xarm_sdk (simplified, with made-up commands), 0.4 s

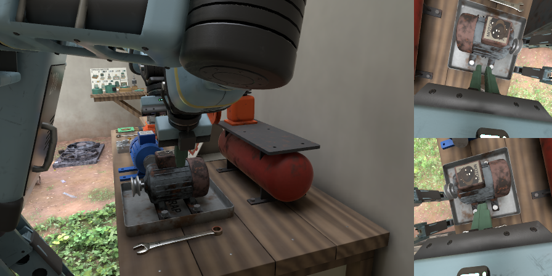R 344 -56 149, 2 47 -88, 100 -3 1, 0. L 347 117 160, 0 -38 -93, -100 2 -1, 9. Base. Camera 185 -695 378, 32 91 -26, 94 -34 -2
right.set_servo_cartesian([344.0, -56.4, 148.5, 179.5, -28.4, 88.4])
right.set_gripper_position(0)
left.set_servo_cartesian([347.0, 116.6, 159.8, -179.6, -22.1, -91.6])
left.set_gripper_position(72)
base.move(0.0, 0.0, 0.0)

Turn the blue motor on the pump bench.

right.set_servo_cartesian([331.8, 17.9, 178.6, 179.8, -28.4, 88.2])
left.set_servo_cartesian([329.3, 196.2, 187.7, -179.6, -11.5, -91.0])
left.set_gripper_position(448)
base.move(0.1, 0.0, 0.0)
